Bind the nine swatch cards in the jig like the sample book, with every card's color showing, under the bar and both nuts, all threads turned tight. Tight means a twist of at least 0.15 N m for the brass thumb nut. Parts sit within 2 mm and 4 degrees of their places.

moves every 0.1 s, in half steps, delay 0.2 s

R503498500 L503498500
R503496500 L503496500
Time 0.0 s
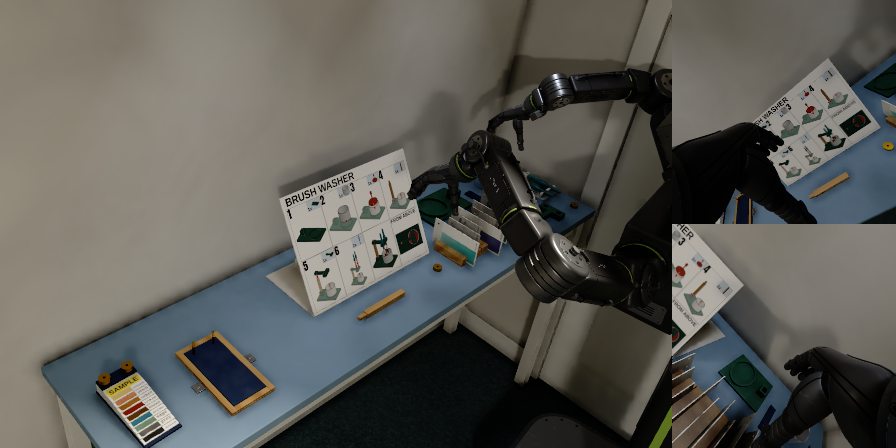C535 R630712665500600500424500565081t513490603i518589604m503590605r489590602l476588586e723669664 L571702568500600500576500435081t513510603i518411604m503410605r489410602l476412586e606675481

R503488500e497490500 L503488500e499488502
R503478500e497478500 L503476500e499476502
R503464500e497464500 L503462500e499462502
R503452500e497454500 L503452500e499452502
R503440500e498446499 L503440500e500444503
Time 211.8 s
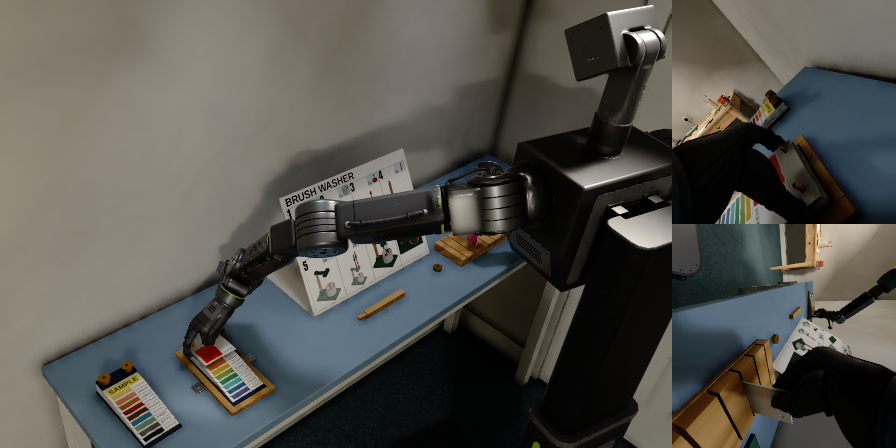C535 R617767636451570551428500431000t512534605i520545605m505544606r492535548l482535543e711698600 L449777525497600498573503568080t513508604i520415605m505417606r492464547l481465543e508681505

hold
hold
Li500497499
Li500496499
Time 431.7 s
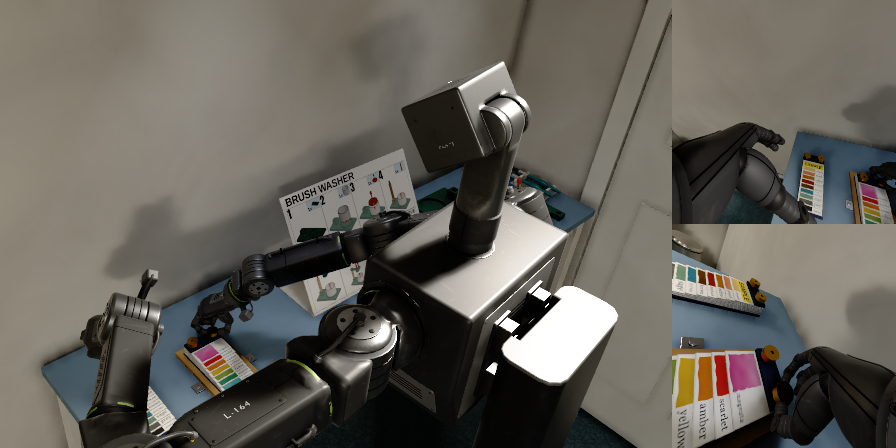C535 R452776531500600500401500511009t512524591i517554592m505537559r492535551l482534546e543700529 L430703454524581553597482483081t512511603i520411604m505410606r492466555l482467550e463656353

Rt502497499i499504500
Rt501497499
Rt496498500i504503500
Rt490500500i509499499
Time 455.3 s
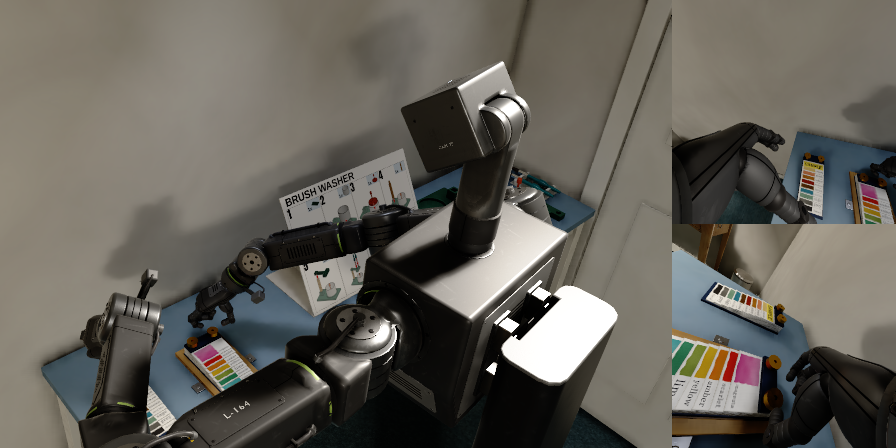C535 R452770531500600500404500473023t513514591i513564591m505536562r492533555l482533550e542697530 L430703454525581553597482483081t512511603i520411604m505410606r492466555l482467550e463656353

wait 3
Ri500501501
Rt501497505i500505507m500500507
Rt501490511i502514512m499506523
Rt500481513i505520512m499528539
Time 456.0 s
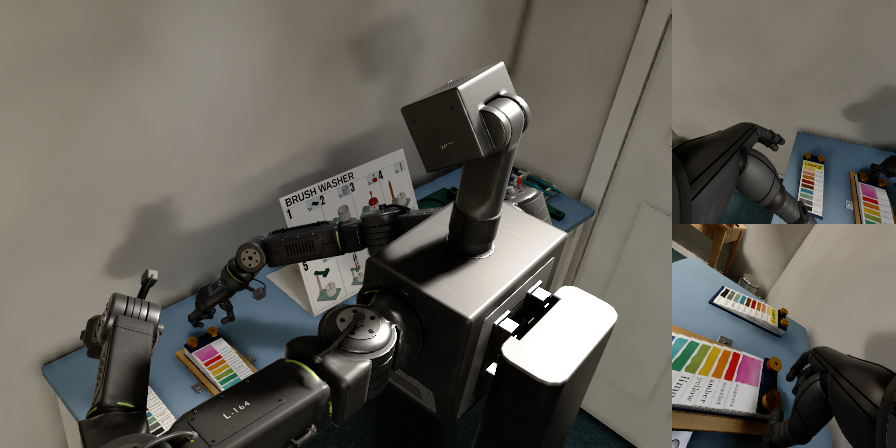C535 R452769530500600500405500469023t513514591i513564591m505536562r492533555l482533550e542697530 L430703454525581553597482483081t512511603i520411604m505410606r492466555l482467550e463656353

Rt500479508i505518506m500549535
Ri505508501m501543519
Rt499492499i503503499m501529504
Rm501512499
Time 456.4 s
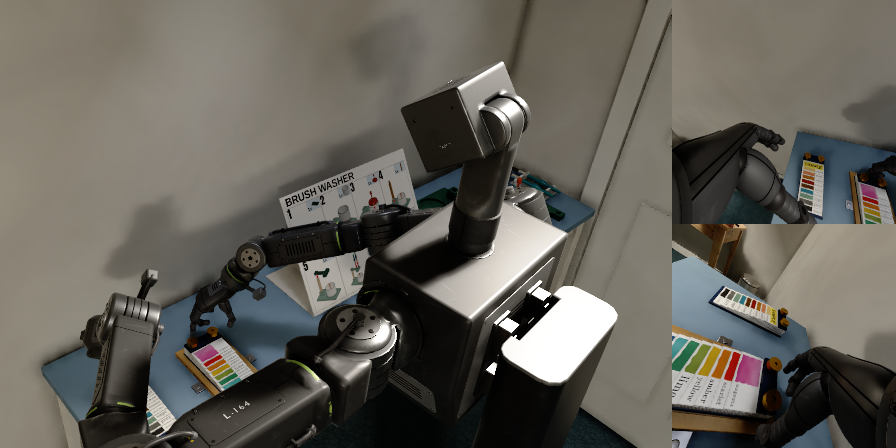C535 R452769530500600500405500469063t514497604i517586605m504560601r492533555l482533550e542697530 L430703454525581553597482483081t512511603i520411604m505410606r492466555l482467550e463656353

hold
Rt499505501i500493501m500494500
Rt500511501i500487501m500488500
Rt500516501i500485501m500488500
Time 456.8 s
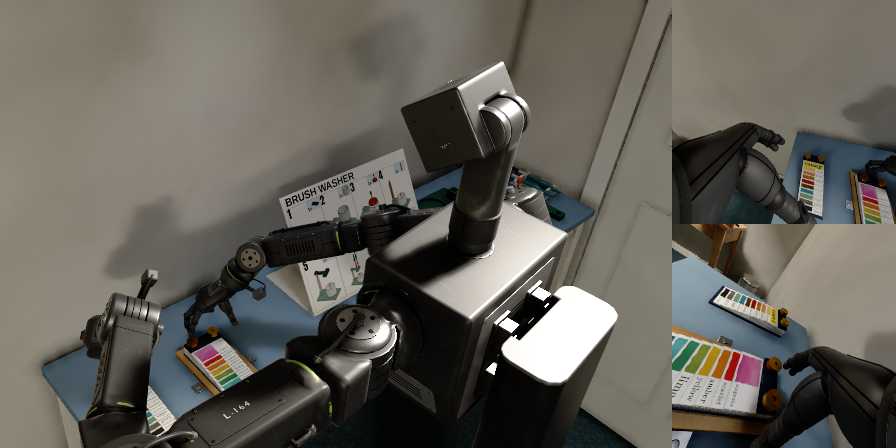C535 R452769530500600500405500469081t513489603i520589604m506589605r492533555l482533550e542697530 L430703454525581553597482483081t512511603i520411604m505410606r492466555l482467550e463656353

Rt500513500i500488500m500488500
Rt500512500i500488500m500488500
Rt500512500i500489500m500488500
Rt500504500i500499500m500499500
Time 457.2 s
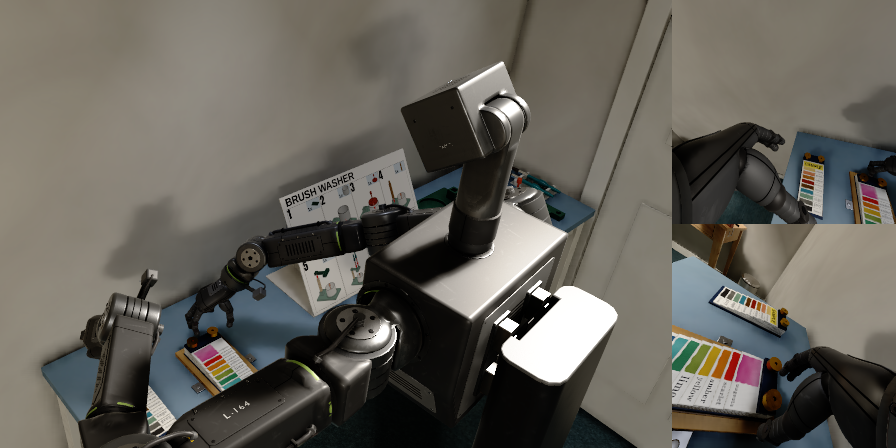C535 R452769530500600500405500469057t513504605i520573605m505575605r492533555l482533550e542697530 L430703454525581553597482483081t512511603i520411604m505410606r492466555l482467550e463656353

Rt500512499i500496499m500496499r500501499l500500499
Rt500501500i500497500m500496500r500501500l500500501
Rt500503500m500495500
Rt500502500i500499500m500499500l500500501
